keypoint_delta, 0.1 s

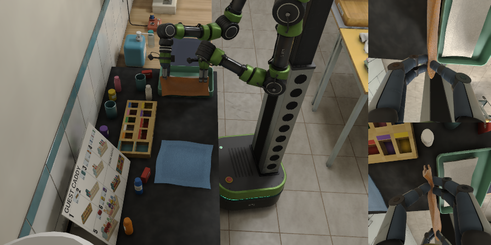R -68 1247 1438, 0 100 -1, 6 1 100, 1, tips 0 -6 141, 12 13 145, -12 11 145. L 121 1247 1430, 0 100 -1, 6 1 100, 2, tips 0 8 142, 12 -11 145, -12 -10 145. Base. Camera 1416, 2 74 67, 100 -2 0

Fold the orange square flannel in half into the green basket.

R502503523500499506500499497t500520487i500481491m500480491 L501503525500499496501499505t500478487i500519491m500519491 B500500500
